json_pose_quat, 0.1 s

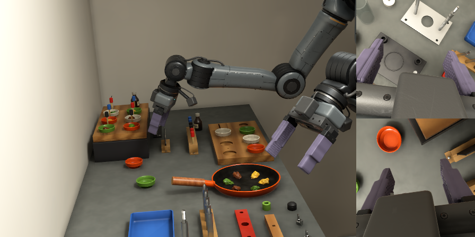R 650 -348 124, 35 -17 -92, -43 -90 0, 73. L 462 383 270, 67 22 -71, 31 -95 0, 94. Base. Camera 792 1320 673, -12 -95 -30, -99 15 -7
{"right": {"position": [0.650, -0.348, 0.124], "rotation": [0.045, 0.956, -0.218, 0.191], "gripper": 0.073}, "left": {"position": [0.462, 0.383, 0.270], "rotation": [0.060, -0.912, -0.143, -0.379], "gripper": 0.094}, "base": [0.000, 0.000, 0.000]}

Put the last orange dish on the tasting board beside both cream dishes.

{"right": {"position": [0.696, -0.332, 0.114], "rotation": [0.043, 0.956, -0.206, 0.204]}}
